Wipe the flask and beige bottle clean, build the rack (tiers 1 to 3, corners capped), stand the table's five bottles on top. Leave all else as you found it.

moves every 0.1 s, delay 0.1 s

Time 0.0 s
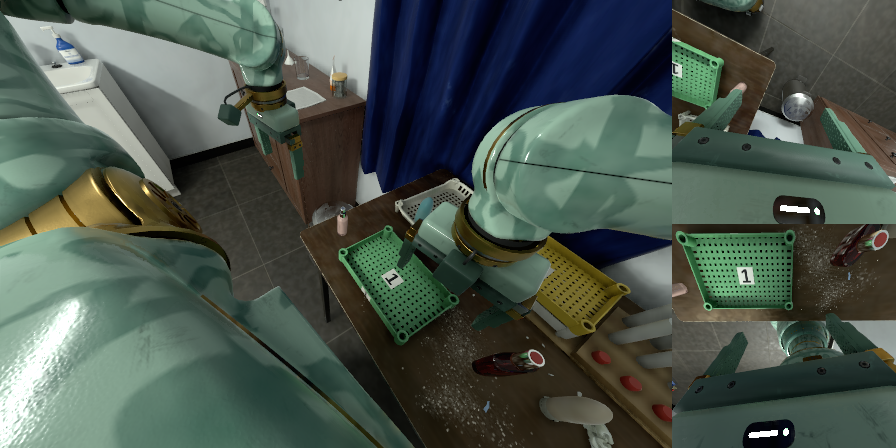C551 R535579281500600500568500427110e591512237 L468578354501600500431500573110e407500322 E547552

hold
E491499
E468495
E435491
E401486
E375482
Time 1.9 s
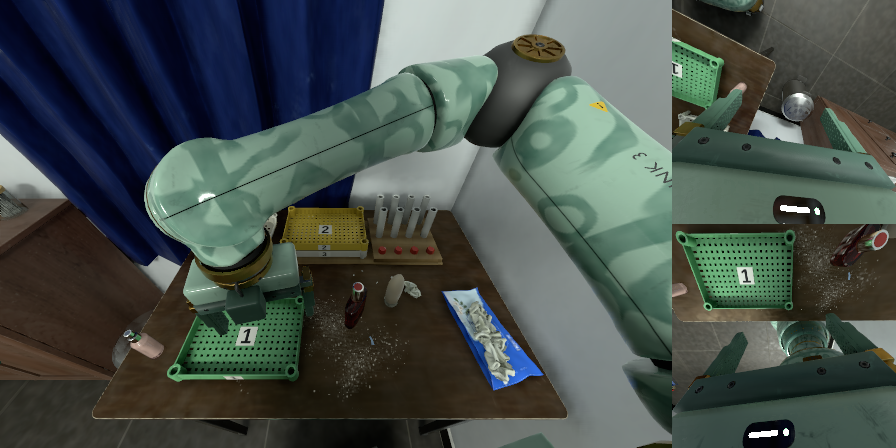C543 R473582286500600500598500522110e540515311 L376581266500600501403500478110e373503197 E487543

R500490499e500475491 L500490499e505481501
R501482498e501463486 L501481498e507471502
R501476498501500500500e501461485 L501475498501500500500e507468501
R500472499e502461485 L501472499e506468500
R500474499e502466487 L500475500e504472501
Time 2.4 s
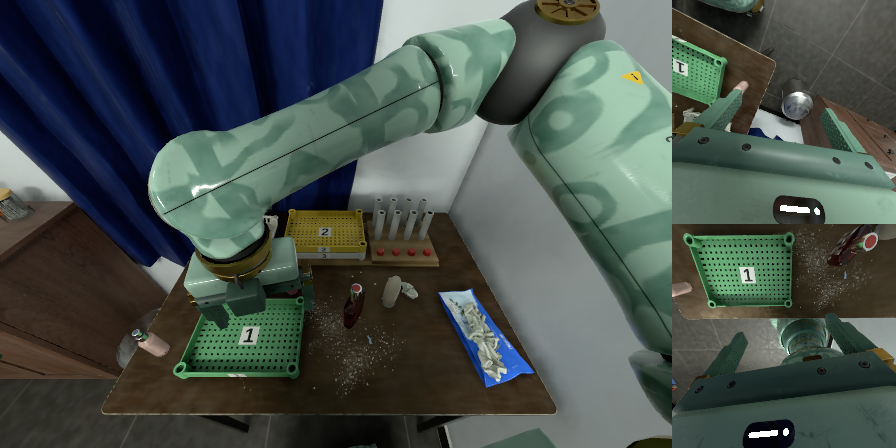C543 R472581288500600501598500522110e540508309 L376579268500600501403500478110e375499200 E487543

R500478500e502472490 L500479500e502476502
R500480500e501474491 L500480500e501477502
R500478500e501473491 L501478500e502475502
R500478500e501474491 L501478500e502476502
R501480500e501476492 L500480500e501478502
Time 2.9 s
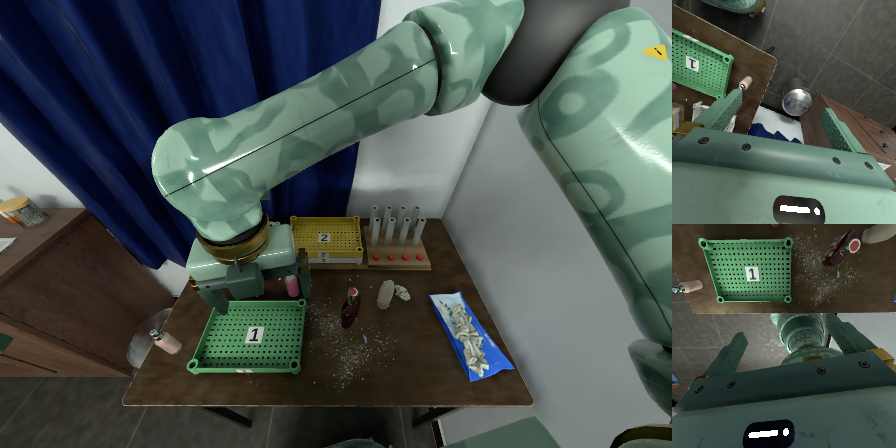C543 R471581293500600501598499522110e539504308 L375579273500600501403500478110e375497205 E487543

R500485500499500500500e500479494 L500484501500500500500e500480504
R500491500e499485496 Le499485505
R500498500e498494498 L500498500
L500500500500500500500
hold
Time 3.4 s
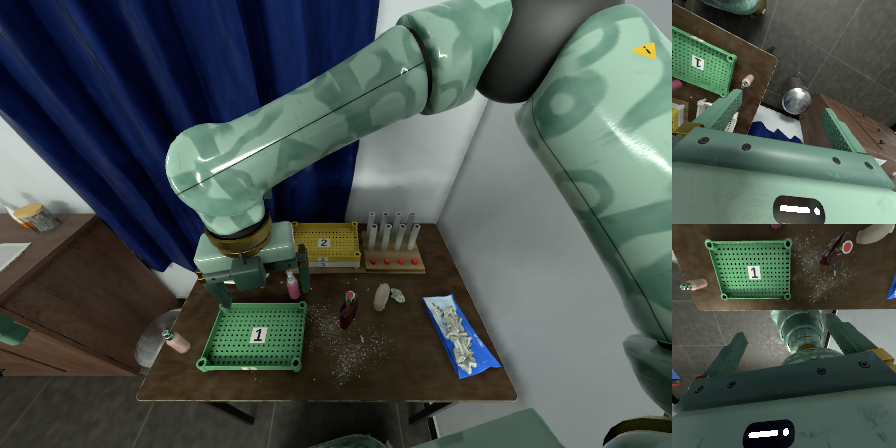C543 R470583297500600500598500522110e538504308 L374582277500600501403500478110e375497210 E487543

hold
hold
B500501497
B500504488
B501508476
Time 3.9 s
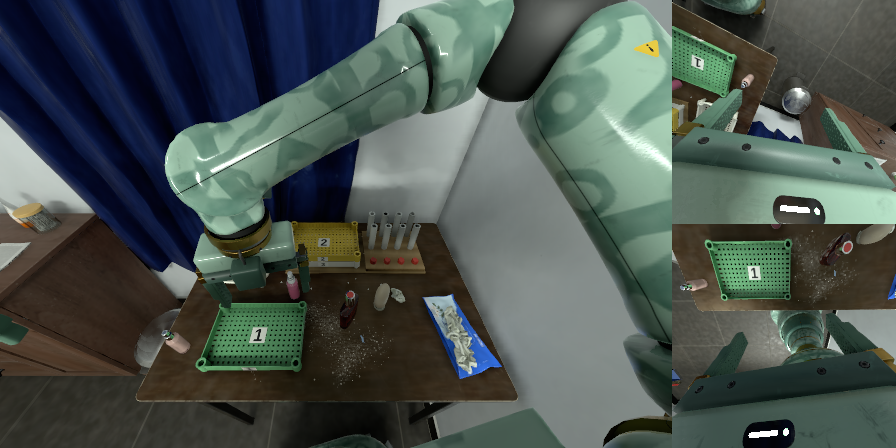C543 R470583296500600501598500522110e538503308 L374581276500600501403500478110e375497210 E487543

B501512464
B501516454
B502520444
B502522436
B503524429
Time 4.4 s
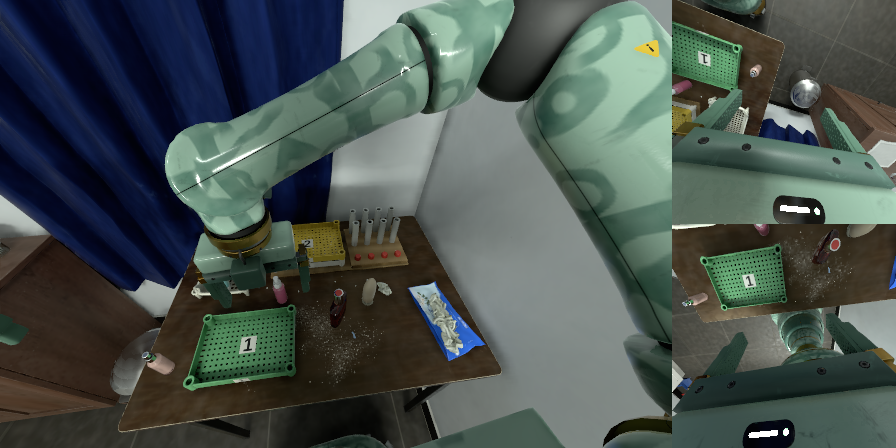C543 R470583297500600501598500522110e538503308 L374581276500600501403500478110e375497210 E487543

B503526424
B503526422
B503527420
B503527421
B503526424
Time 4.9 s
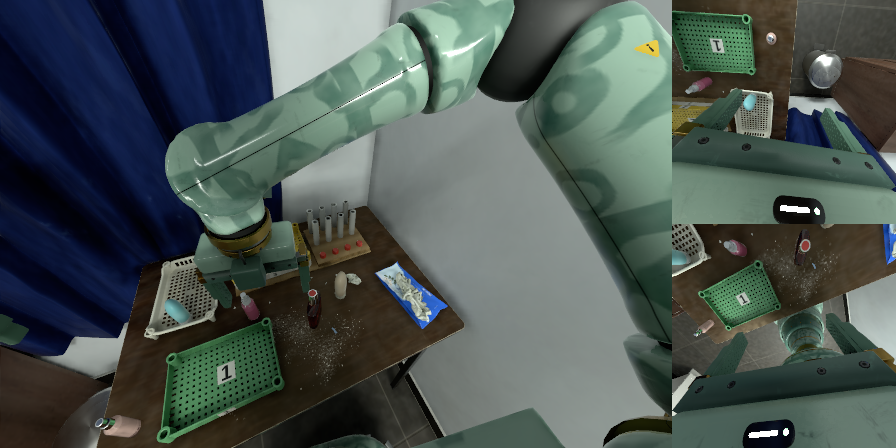C543 R471583297500600501598500522110e538503308 L374581276500600501403500478110e375497210 E487543

B503525428
B503523434
B502519443
B502516451
B501513463
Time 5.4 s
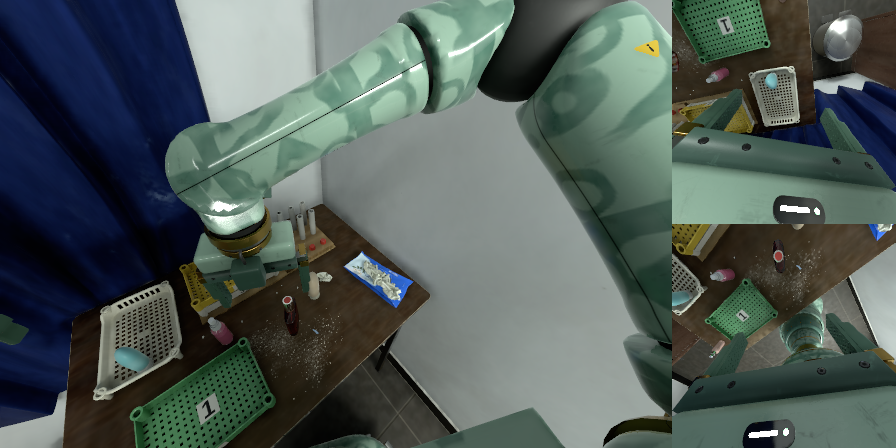C543 R471583296500600501598500522110e538503308 L374581276500600501403500478110e375496210 E487543

B500509474
B500505486
hold
hold
hold
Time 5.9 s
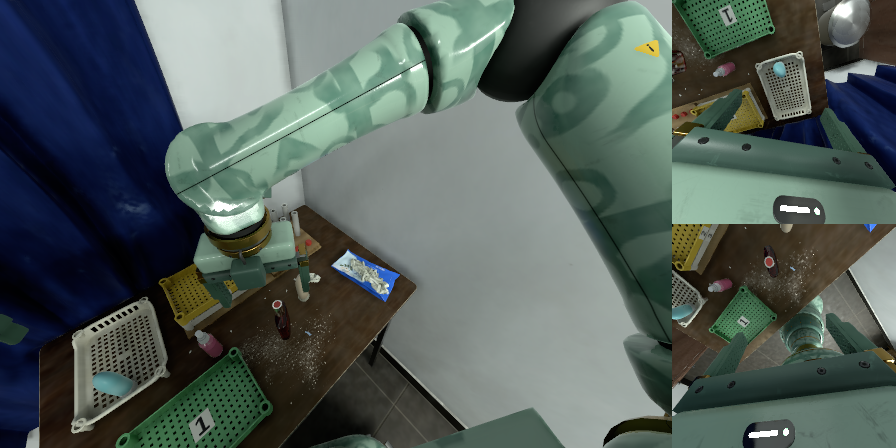C543 R471583296500600501598500522110e538503308 L374581276500600501403500478110e375496210 E487543

E508502
E532508
E566517
E597526
E612530
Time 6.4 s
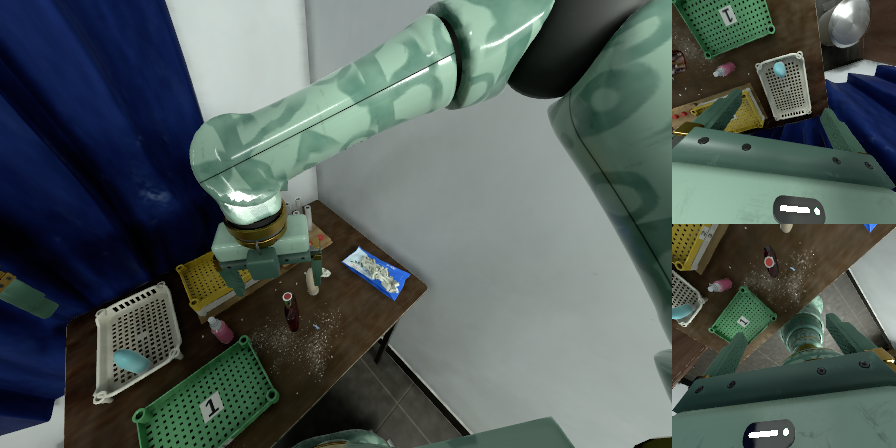C545 R478582299500600501599500511110e546503303 L380581290500600501401500488110e374496223 E493545

E608529
E585522
hold
hold
hold
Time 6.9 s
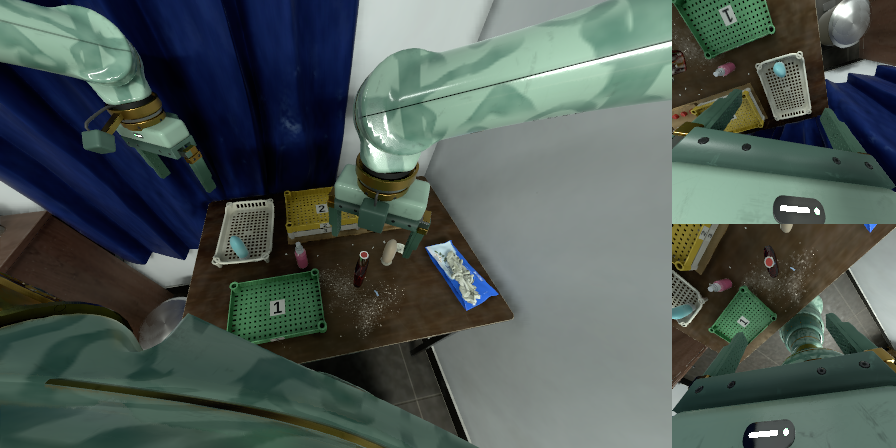C552 R514580302501600500593500462110e576500273 L423578341501600501407500537110e386493285 E522552

hold
hold
hold
hold
R509492509500489500475
R518485519499478500460
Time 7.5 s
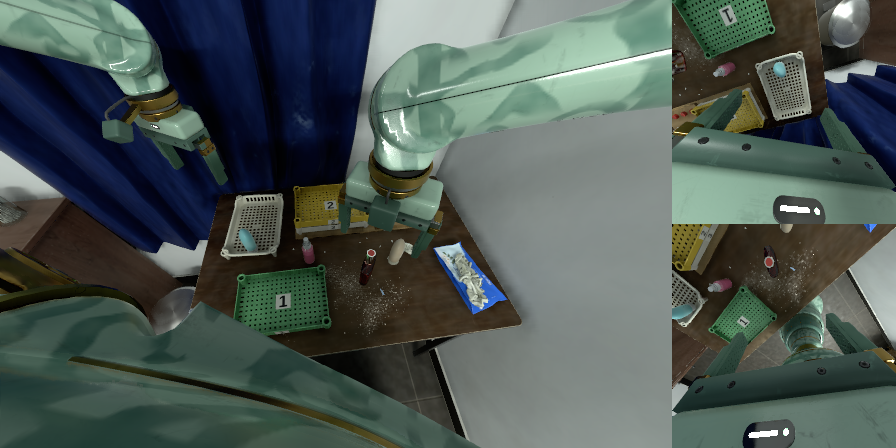C553 R516579302501600500592499461110e577500271 L426578343501600501408500540110e388493289 E524553

R526485526499470501460
R531491528499466501489
R534497527499465501500
R534502525499465501500
R533506522499465501500
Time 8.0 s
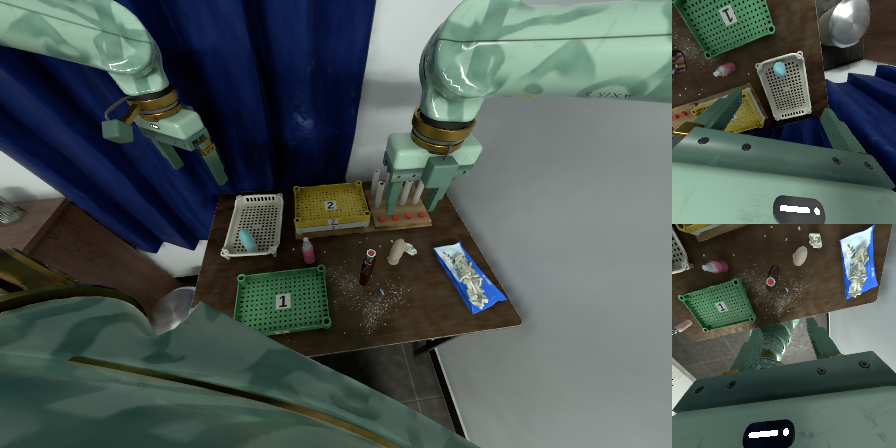C553 R531574316499600498598501518060e587509271 L426578343501600501408500540110e388493289 E524553

R533509519500464501500
R532511515500464501500
R532514513500464501500
R531516511500464501500
R530518508500465501500
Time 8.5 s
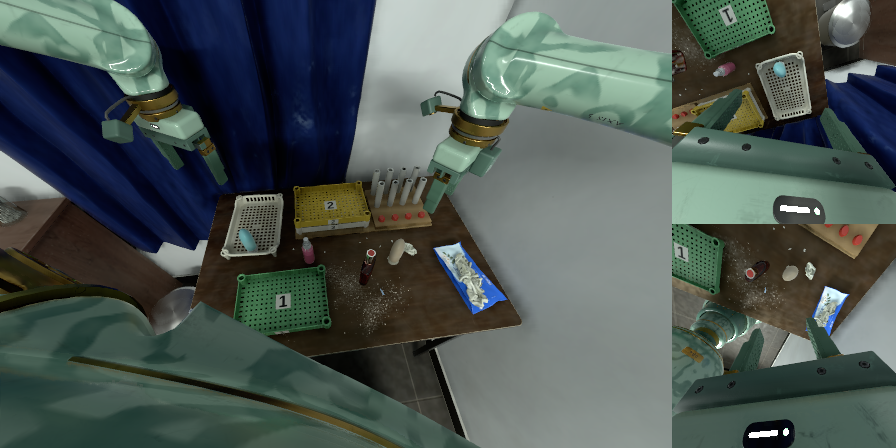C553 R549580325499600496567504574060e595524271 L426578343501600501408500540110e388493289 E524553

R529520506499465502500
R528521504499464502500
R527522501500465502500
R527524499500465502500
R526525498499464503500
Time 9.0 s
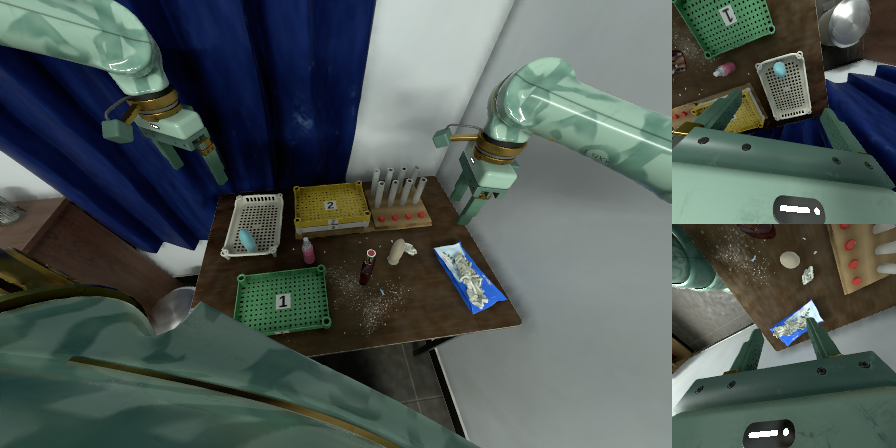C553 R564591327499600493509507599060e601538269 L426578343501600501408500540110e388493288 E524553

R525526497499464503500
R524527495500465503500
R523528493500465503500
R523530491500464503500
R522531490499465503500
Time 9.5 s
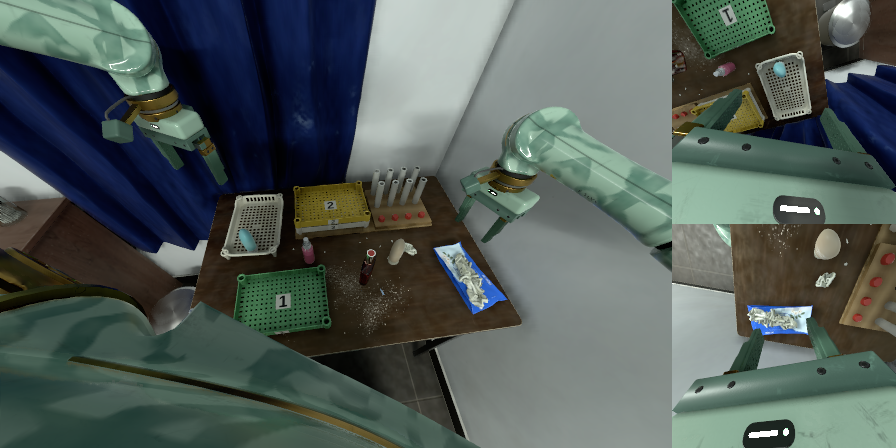C553 R577606325498599490446507584060e605553263 L426578343501600501408500540110e388493289 E524553

R521533489499465503500
R521534488500465504500
R520536485500464504500
R520539483499465504500
R516538485499473503500
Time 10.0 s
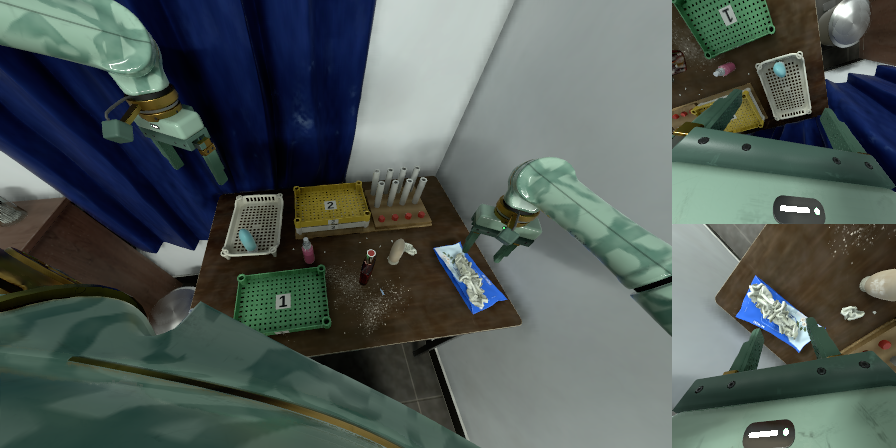C553 R588625318499599487406503533060e607567256 L426578343501600501408500540110e388493289 E524553

R513534487500481502500
R507521492501490501500
hold
R500500500500499500500
hold
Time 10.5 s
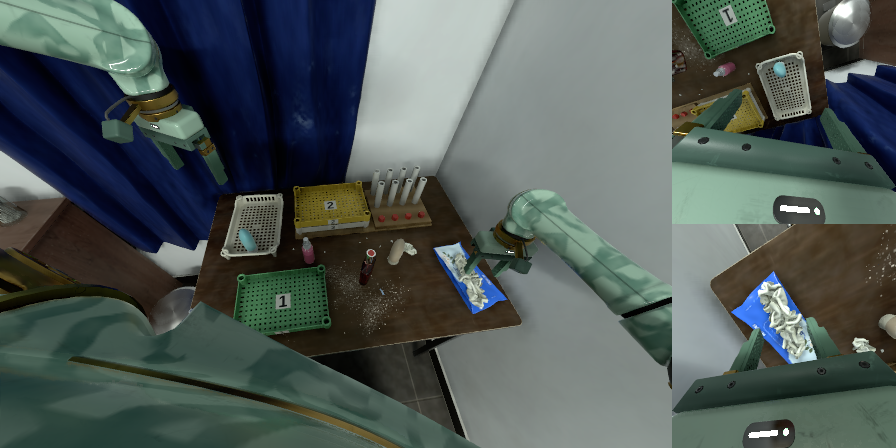C553 R592637314499599486401500510060e607575250 L426578343501600501408500540110e387493289 E524553

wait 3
R500499499
hold
R500499499
hold
hold
R498511503500502500500
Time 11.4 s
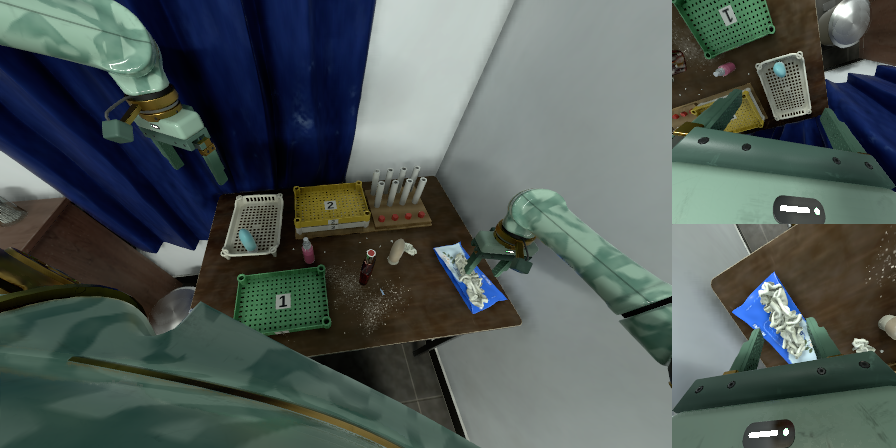C553 R592636314499599486400500510060e607574250 L426578343501600501408500540110e388493289 E524553

R497521505500504500500
R498521504
R499515501
R500514500
R500515500
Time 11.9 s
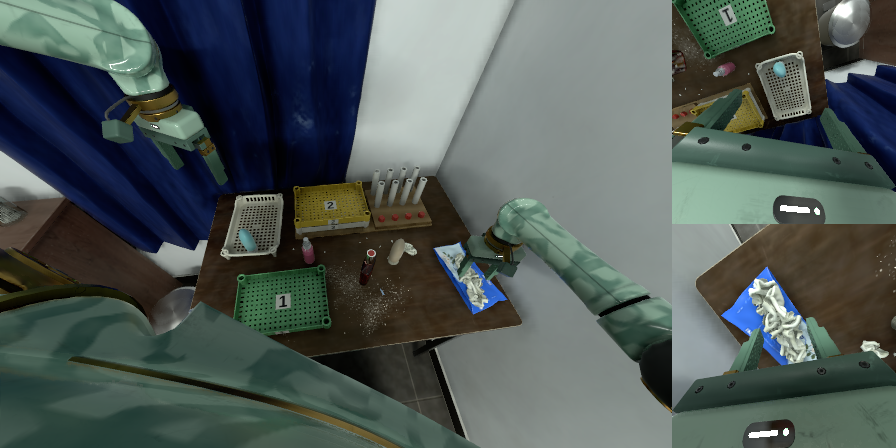C553 R592645315498599486401500513060e603578252 L426578343501600501408500540110e388493289 E524553

R500510500
R500504499
hold
R500499499500500500460
R500499500500500500460
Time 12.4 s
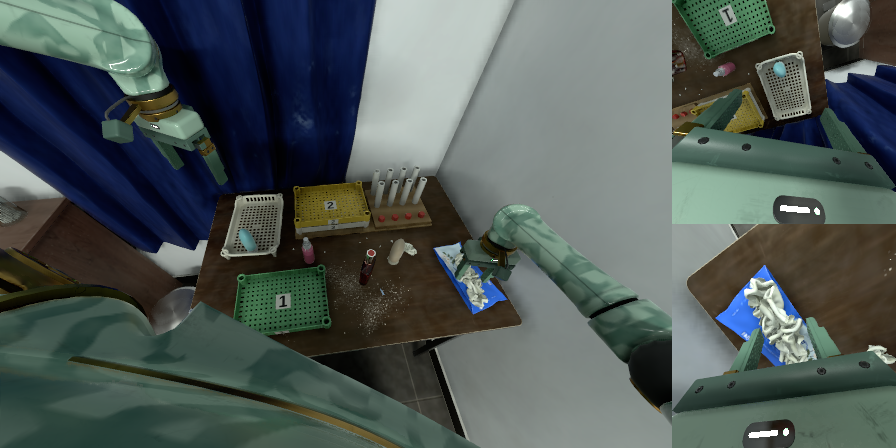C553 R592649315498599486401500513060e601579252 L426578343501600501408500540110e388493289 E524553

R500499500500500500460
R500500500500500500490
R500500500500500500495
hold
hold
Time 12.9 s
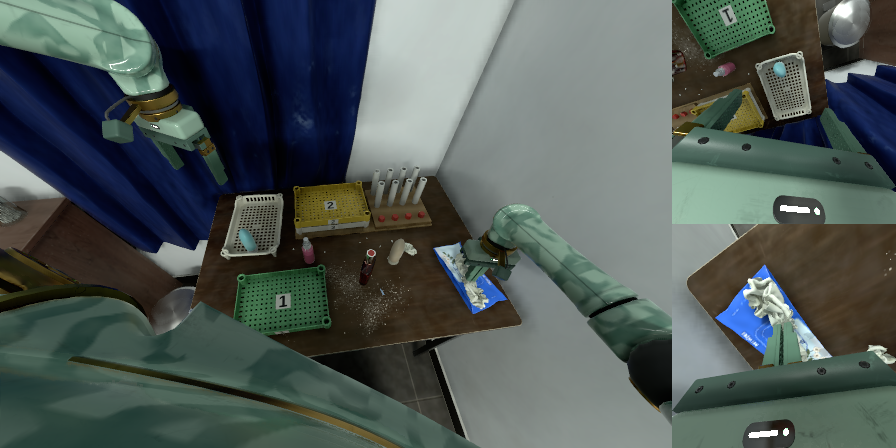C553 R592649315498599486401500513002e601579252 L426578343501600501408500540110e388493289 E524553

hold
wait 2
R500486499 L499498493500510499495
R499472499 L499498486499521498489
R498461498496500502500 L500504480499529498500
R494457496491500503500 L502512479499532498500
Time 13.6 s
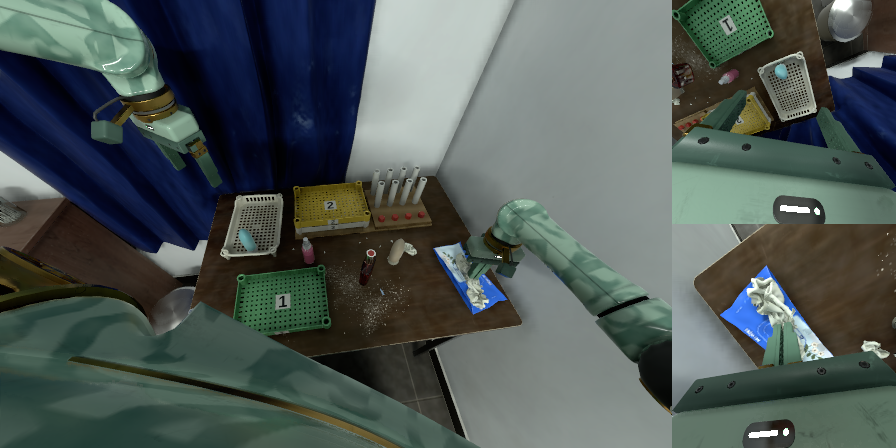C553 R591643315499599486401500513002e603577251 L426577340502600500415502553099e384495286 E524553

R487453493485499505500 L505517480500534497500
R479452490482498506500 L507517481500534497500
R475454488482498506500 L509516482500534497500
R477459488484498506500 L510515483500534497500
R486474492490499504500 L512514484500534496500
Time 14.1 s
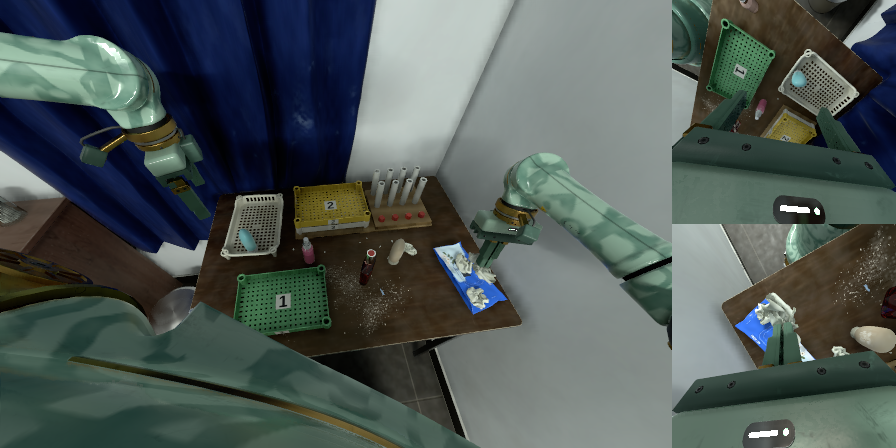C553 R584620311491593463401495512002e604564260 L429585330506600498461504592099e376507284 E524553

L515514484501534496500
R499499499 L518513485502534496500
L520512485502534496500
L526512485501532496500
L532513484501527497500
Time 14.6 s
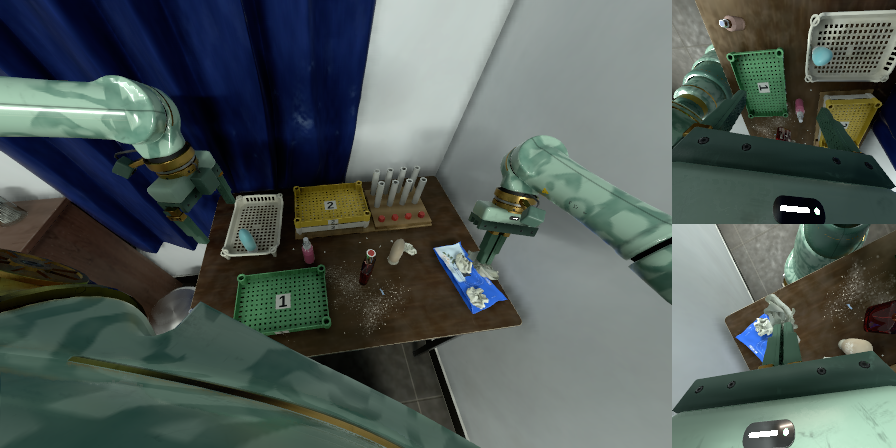C553 R580613309489589455401493512002e603558263 L438593322510599495524502597099e373519287 E524553

L535511487501516498500e509585524
R500499499 L537508491
L540505493501501499500
L547505493
L558503495
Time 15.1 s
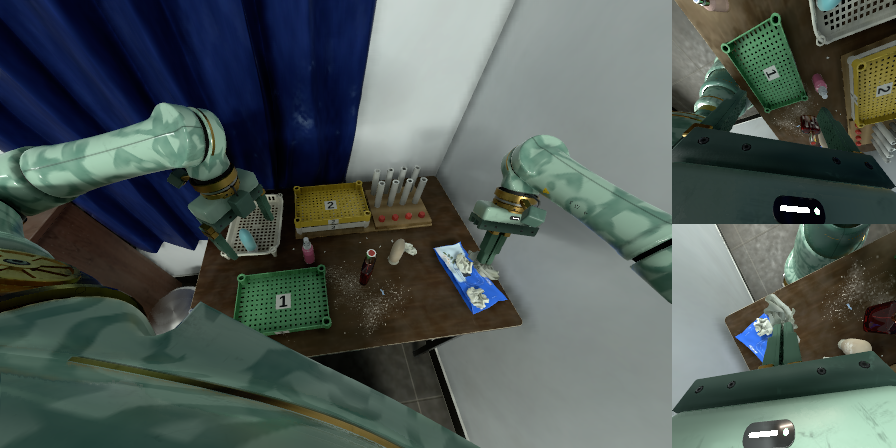C553 R580613309489589455401493512002e603558263 L457598316512599493548500587099e381556299 E524553

R500500500 L566501498
L567500502
L565501504e569514529
L565504506e568513520
L563510508e564515510
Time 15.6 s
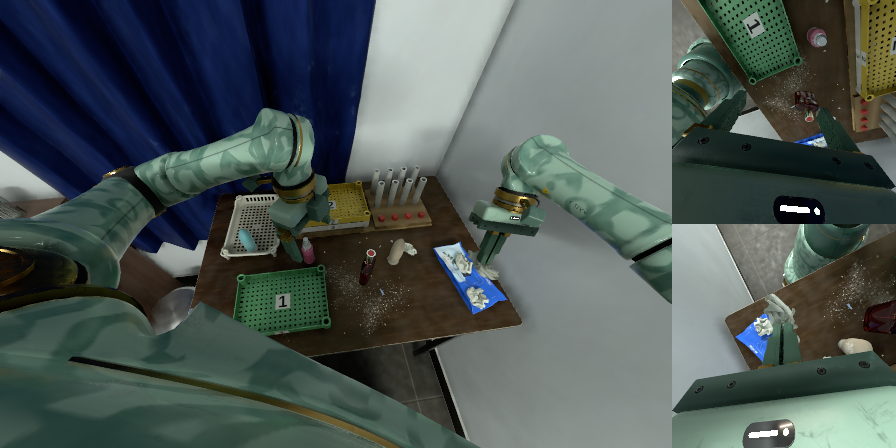C553 R580613309489589455401493512002e603558263 L490599316511599493549500587099e415570320 E524553

L559517510e557519500
L549527509e546526490
L537536507e533532481
L522541505e519534476
L510540503e508532475
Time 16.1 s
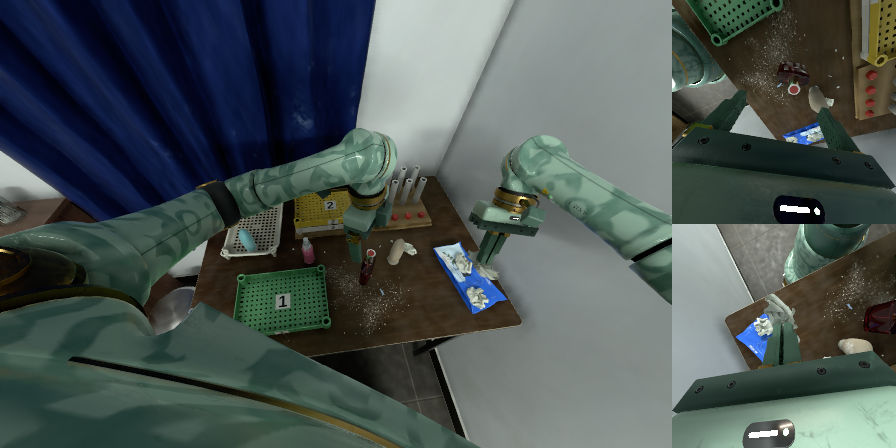C553 R580613309489589455401493512002e603558263 L518610320511599493549501587099e443581320 E524553

L503530501
L500514501
hold
hold
hold
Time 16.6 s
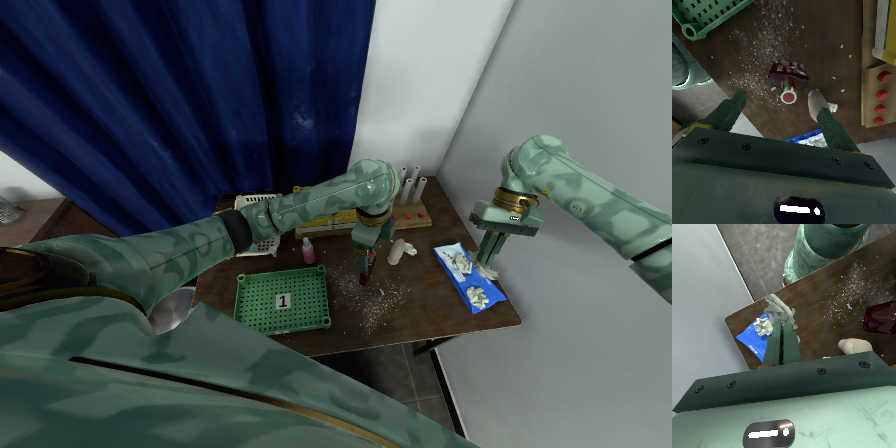C553 R580613309489589455401493512002e603558263 L521622321512599493549500587099e446590313 E524553

hold
L504507501498494496500
L507515503497490493500
L505526502498492495500
L502533500
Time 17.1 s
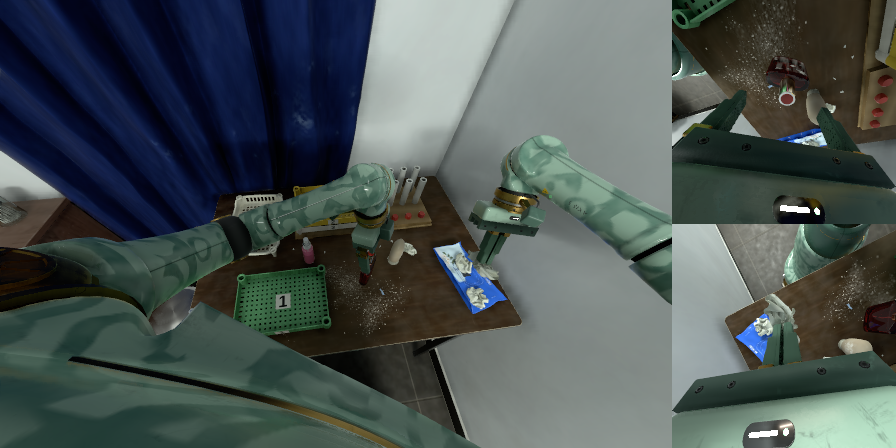C553 R580613309489589455401493512002e603558263 L523626322517598492542500591099e445593309 E524553

L501536499
L500536500
L499529500
L499521499e500508489
L500511499
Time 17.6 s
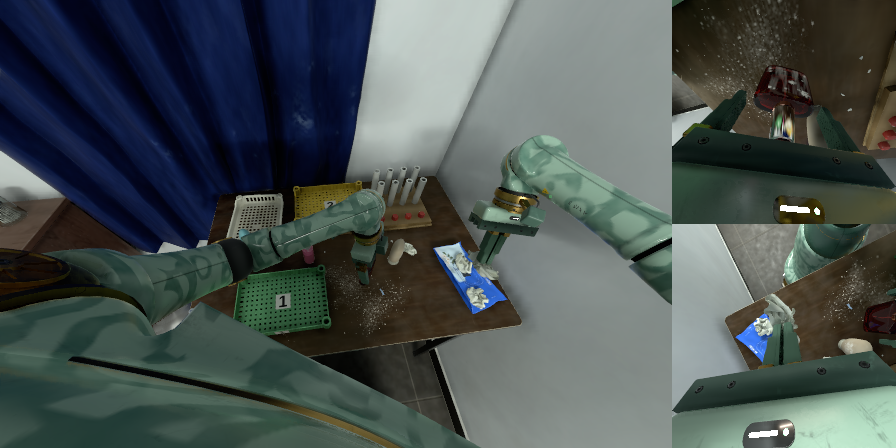C553 R580613309489589455401493512002e603558263 L523643322519598492540500592099e445600302 E524553

hold
hold
L499499500500500500460
L499499500500500500460
L500499500500500500460
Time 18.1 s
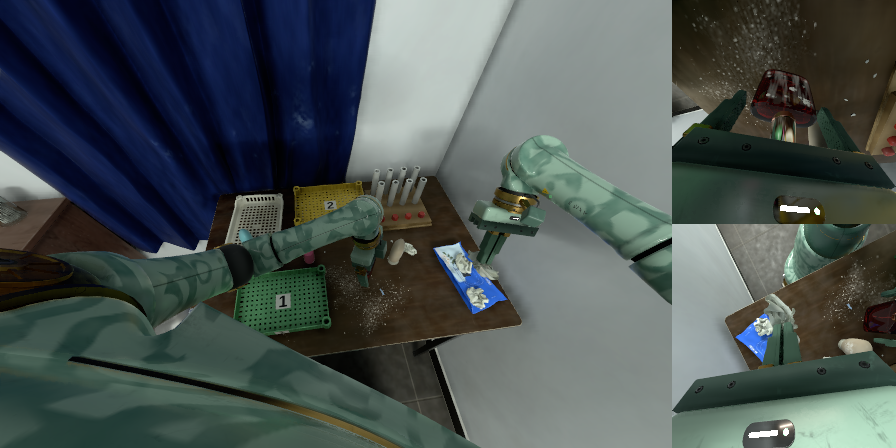C553 R580613309489589455401493512002e603558263 L523646322519598492540500592090e445601300 E524553

L500499500500500500490
L500499500500500500490
L500499500500500500490
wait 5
L500499499
hold
hold
L499498499
hold
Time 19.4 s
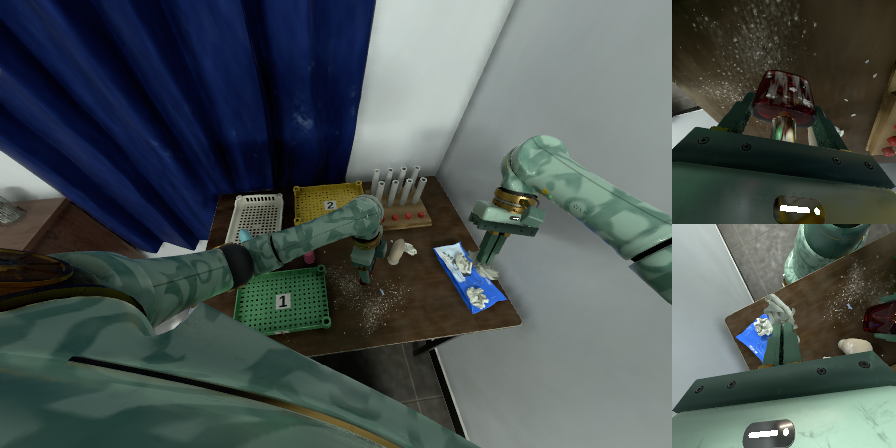C553 R580613309489589455401493512002e603558263 L523646322519598492540500592076e446601300 E524553

hold
R494492508506504497500 L500485502499492496500
R488486517512508494500 L499470505497484493500
R482485523519512492500 L497466510495476490500
R480489524524515492500 L495470515493472488500
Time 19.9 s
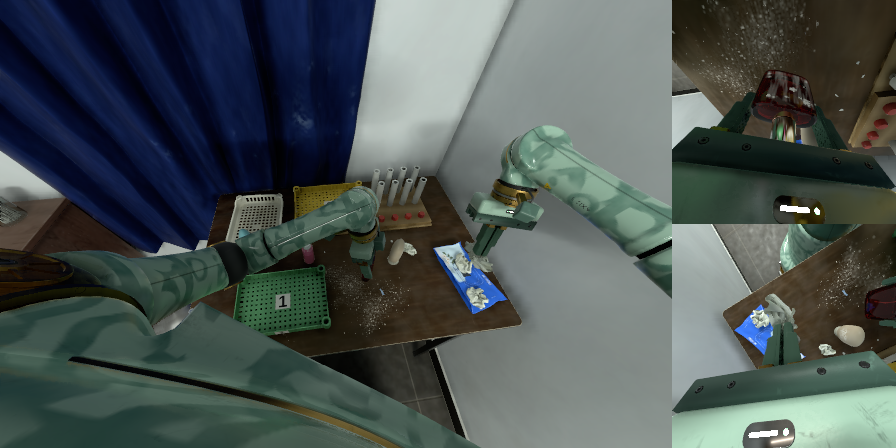C553 R577609314491594466402497519002e604557263 L523638323527596493525500597076e443601301 E524553

R479491525527516492500 L494474517490469487500e482503494
R479491523527516493500 L494477518489469488500
R479491521528515495500 L494480519488470489500
R479491519529514496500 L495480520486470489500
R479490517530513496500 L496481520484471489500
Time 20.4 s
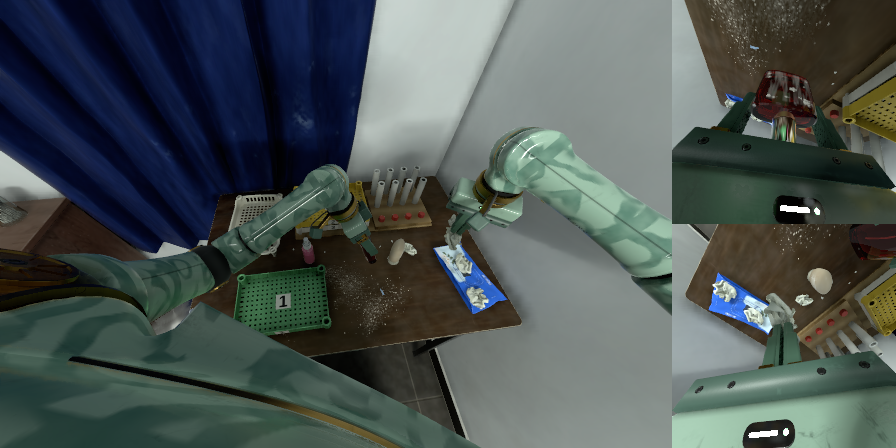C553 R566605326500599517410493544002e606562259 L520626333550587497472520594076e434602299 E524553

R478489515531512497500 L496482521483472490500e496502497
R477488512531510499500 L497483521482473491500
R477486510531509500500 L500482521481473491500
R477485508532508500500 L505481521479474491500
R476484506532506500500 L509481519477475491500
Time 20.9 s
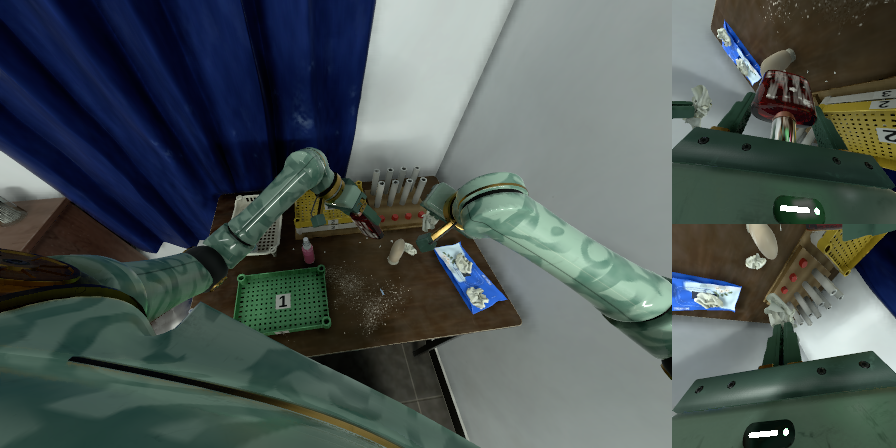C553 R553598333511575565420468550002e605571255 L519616344566575499438555556076e432601299 E524553

R474482504532504501500 L515481516476477492500
R473481501532503502500 L521479513476478493500e520496508
R472481500529501501500 L527474509477480493500
R473482501524500500500 L531469506479484494500
R483488501515500500500 L534458506487491496500
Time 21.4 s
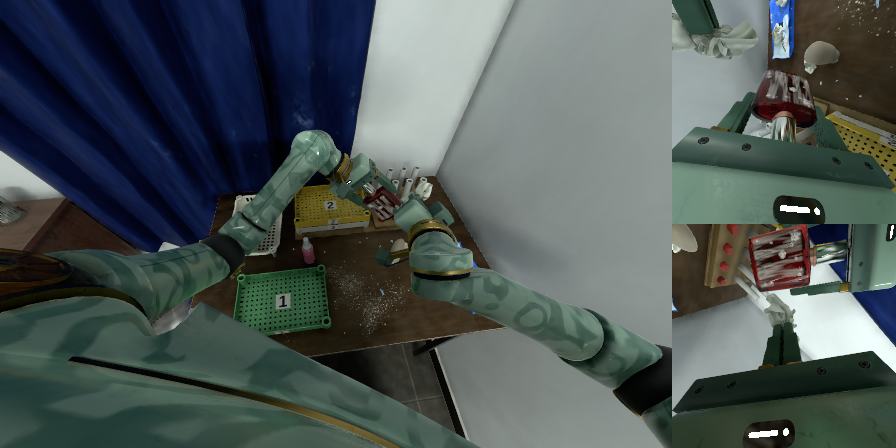C553 R539589334513530594424442529002e597584252 L530605352576565497435576500076e440599303 E524553

L533452507496497499500
L527452507e527473522
L518461505
L508476503
hold
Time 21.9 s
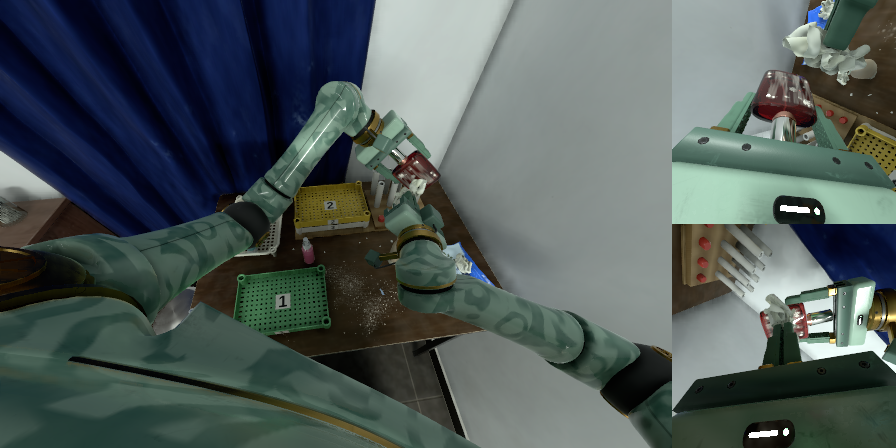C553 R536587335513522597424440524002e594586252 L543583355577563496437577491076e454587315 E524553

L500498500
hold
R500497501
R504486511 L499499500504503498500
R509473521501500501500 L500499500508506497500
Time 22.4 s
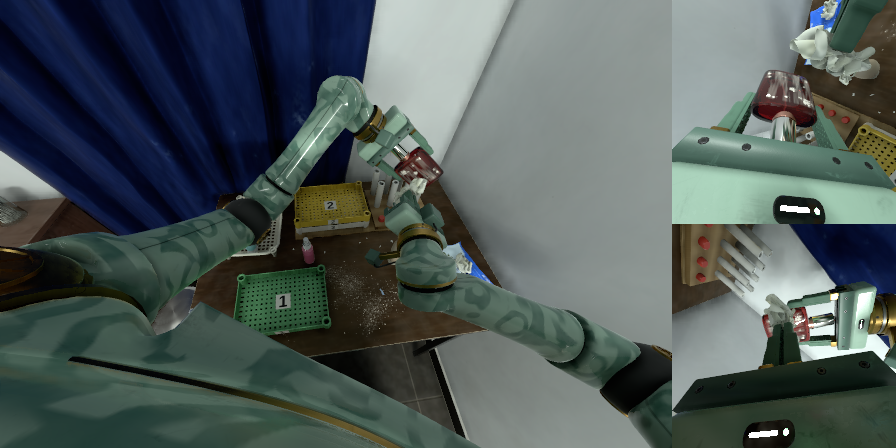C553 R536586335513522597424440524002e595585253 L544582355578563496437577492076e455585315 E524553

R512467527 L500499500510508496500
R512469526501499501500 L501498499510508497500
R509481523 L500498499506505498500
R505495517501500500500e502488508
R501501510
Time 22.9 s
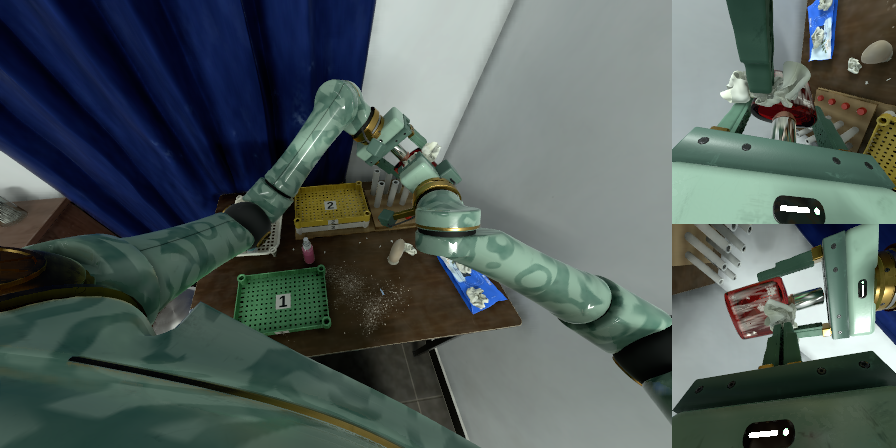C553 R542574349512521597424439523002e597576259 L544582355580560496441580510076e454587314 E524553

R500500503
hold
hold
hold
R511507497 L500499498501501500500
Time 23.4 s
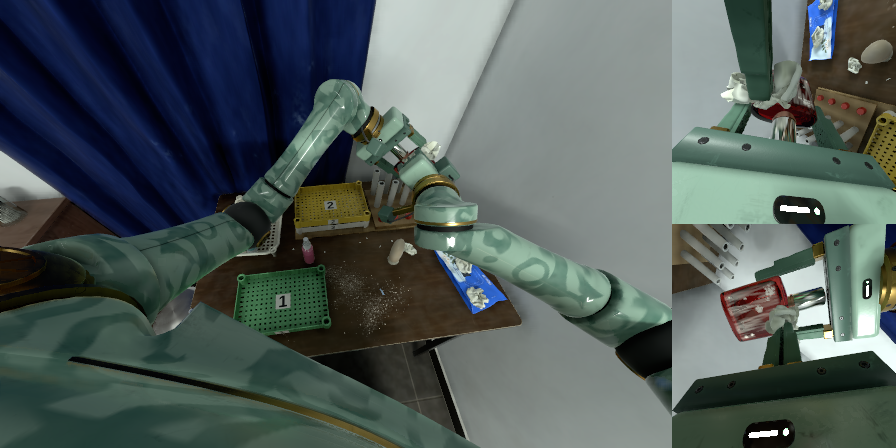C553 R542573350513521597424439523002e597574260 L544582356580560496441580510076e454587314 E524553

R523515494 L500499498501502500500
R531520491 L501499497500502500500
R530519491 L501498497499502500500
R509503498 L500498498
R483485506 L499498498498502499500
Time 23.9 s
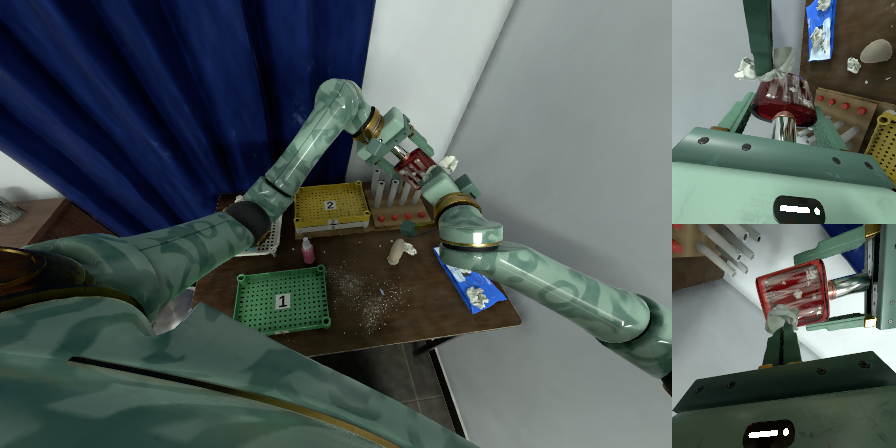C553 R553581347513521597424439523002e605575252 L544582355580560495441580511076e454586315 E524553

R468475511
R469476510 L499499498499502500500
R493494502 L501499497499502500500
R519514494e516499486 L501498497499502500500
R532525490
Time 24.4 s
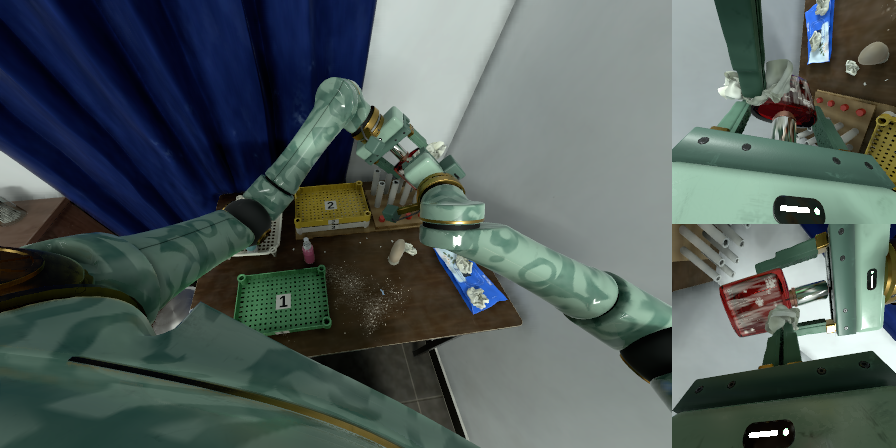C553 R545574350513521597424439523002e598574259 L544582355580560492441580511076e455586315 E524553

R529524490 L501498498499502500500
R505507498
R480487506 L499499498
R467477511 L499499498499502500500
R469478510
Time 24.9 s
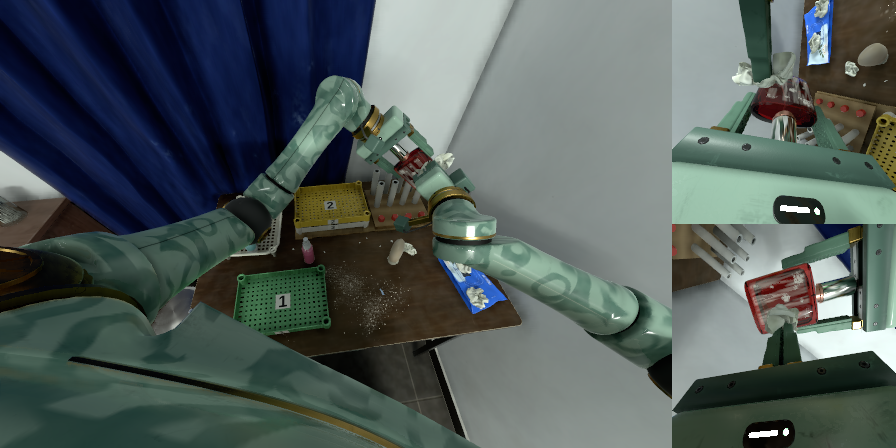C553 R548577349513521597424439523002e603575254 L544582355579560491441580511076e455585316 E524553

R492497502 L501498497498502500500
R517516493
R531527489e525502475 L501498497498501500500
R528525490e522500477
R505507499 L499498498498501500500
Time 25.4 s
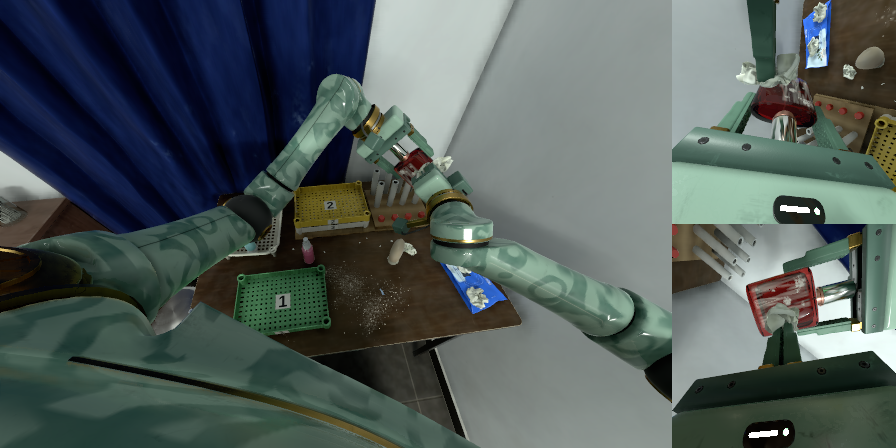C553 R550581347513520597424439523002e602575254 L544582355579561488440580510076e455584316 E524553

R480488507 L499499498497500500500
R466477511 L499499498497500500500
R468479510 L499499498497500500500
R492497502 L500498497497501500500
R517516494 L501499497497501500500
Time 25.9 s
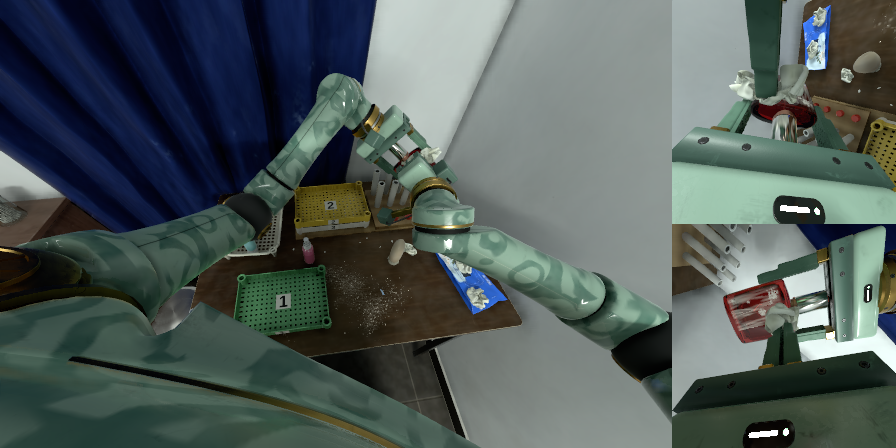C553 R541575350513521597424439523002e596576260 L544582355578561486440580506076e456583317 E524553

R531527490 L502499497497500500500
R528525491 L501498497497500501500
R505508498e505499496
R480488506 L498498498497501500500
R466477510
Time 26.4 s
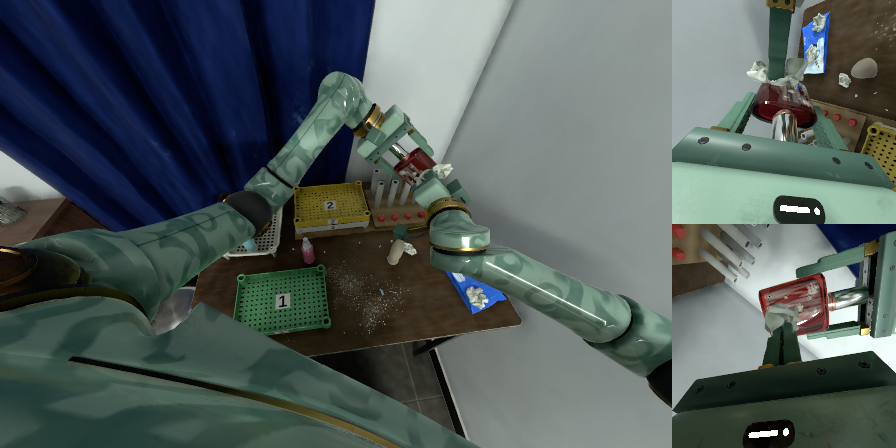C553 R549583348513520597424439523002e603577253 L544582355577561484438579503076e455582318 E524553

R468479510 L499499499497500500500
R492496502 L501499498497500500500
R517516494 L501498497497500500500
R531527489 L501498497497500501500
R529525490
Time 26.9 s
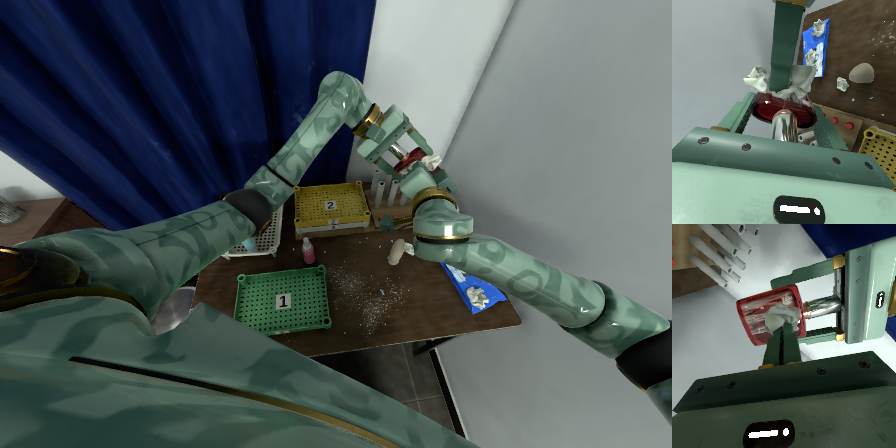C553 R545581349513520597424439523002e597577258 L544583354577560481438579498076e456582318 E524553

R505507498 L500499498497501500500
R479488506e486498516 L499499498497501500500
R466477511 L499499498497500500500
R469479510 L499499498497500500500
R492497502 L500499497497501500500
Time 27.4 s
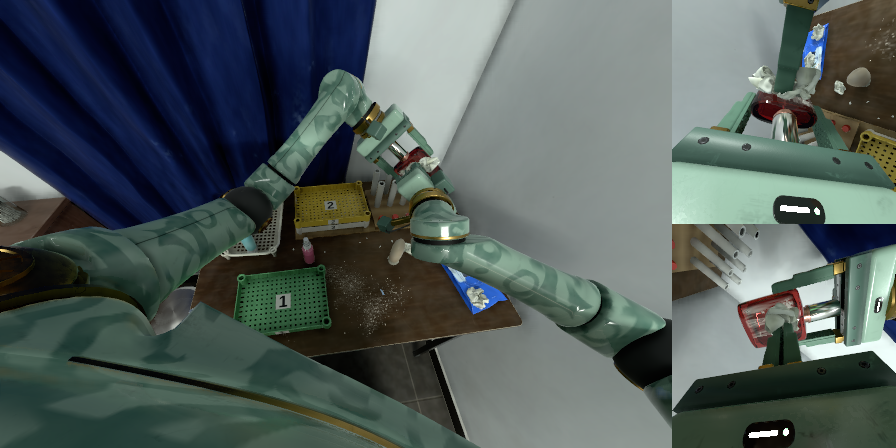C553 R541579350513521597424439523002e597577258 L544583354577560479437578495076e456581318 E524553

R517516494 L501498497497501500500
R531527490 L502498497497500500500
R529525490 L501498497
R505507498 L499498498497500500500
R480488506e486498515
